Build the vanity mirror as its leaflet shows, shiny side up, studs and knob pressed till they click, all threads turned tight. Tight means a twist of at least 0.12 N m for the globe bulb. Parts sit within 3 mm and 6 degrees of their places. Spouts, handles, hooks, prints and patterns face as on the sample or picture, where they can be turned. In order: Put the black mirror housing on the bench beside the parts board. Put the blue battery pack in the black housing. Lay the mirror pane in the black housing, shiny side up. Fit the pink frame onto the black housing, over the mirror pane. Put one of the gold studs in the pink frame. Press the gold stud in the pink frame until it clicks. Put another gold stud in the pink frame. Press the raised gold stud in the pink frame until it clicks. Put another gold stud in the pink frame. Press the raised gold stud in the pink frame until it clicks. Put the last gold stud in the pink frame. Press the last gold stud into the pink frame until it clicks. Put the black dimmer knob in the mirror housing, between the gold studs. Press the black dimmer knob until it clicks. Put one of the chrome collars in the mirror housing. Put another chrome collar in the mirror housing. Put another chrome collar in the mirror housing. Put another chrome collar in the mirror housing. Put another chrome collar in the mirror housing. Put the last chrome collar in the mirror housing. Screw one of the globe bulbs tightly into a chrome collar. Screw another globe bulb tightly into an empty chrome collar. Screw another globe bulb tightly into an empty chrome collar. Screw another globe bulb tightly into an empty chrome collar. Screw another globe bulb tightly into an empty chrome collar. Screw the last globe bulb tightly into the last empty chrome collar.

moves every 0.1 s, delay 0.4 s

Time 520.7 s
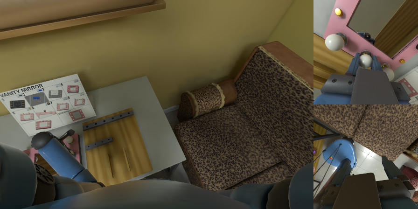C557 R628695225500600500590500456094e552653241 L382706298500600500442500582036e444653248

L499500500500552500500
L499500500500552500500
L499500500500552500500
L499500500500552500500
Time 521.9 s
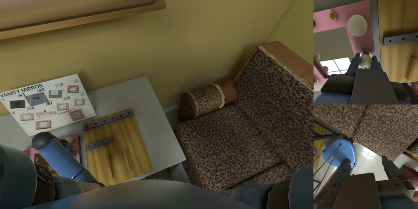C557 R628695225500600500590500456094e552653241 L382706298500600500598500481036e444653248

L500500500500552500500
L500500500500550500500
L500500500500543500500
L500500500500533500500
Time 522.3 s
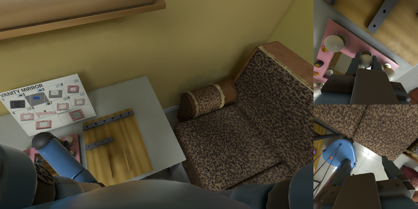C557 R628695225500600500590500456094e552653241 L382706298500600500555500417036e444653248

L500500500500520500500
hold
hold
hold
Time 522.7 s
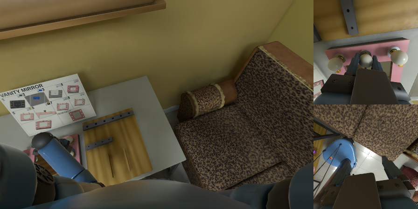C557 R628695225500600500590500456094e552653241 L382706298500600500498500400038e444653248

hold
L501500500
L502501500
hold
hold
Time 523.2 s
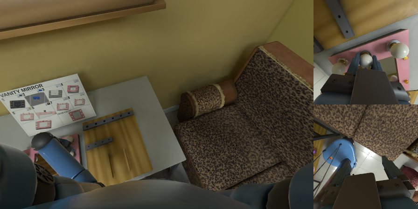C557 R628695225500600500590500456094e552653241 L382706298499600500482500402036e444653248

L500500500500500500500
hold
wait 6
L500500500500500500516
hold
